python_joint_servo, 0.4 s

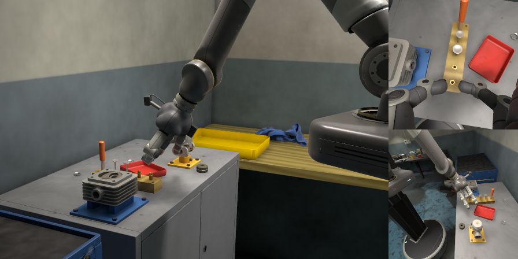R joints -9 34 11 122 3 -6 78, 604 214 91, 44 24 -86, 48 -88 0, 19, tips 0 -22 157, 30 124 158, 0 20 160, -30 124 158. Torso joints 887. Camera -292 917 436, 70 -68 -22, -69 -72 2
arm.servo_j([-0.160, 0.601, 0.195, 2.125, 0.049, -0.109, 1.364])
arm.gripper.move(0.019)
arm.move_thumb(0.000, -0.022, 0.157)
arm.move_index(0.030, 0.124, 0.158)
arm.move_middle(0.000, 0.020, 0.160)
arm.move_ring(-0.030, 0.124, 0.158)
torso.move(0.887)

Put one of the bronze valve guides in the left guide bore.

arm.servo_j([-0.163, 0.665, 0.189, 2.115, 0.064, -0.172, 1.368])
arm.move_index(0.030, 0.125, 0.157)
arm.move_ring(-0.030, 0.125, 0.157)
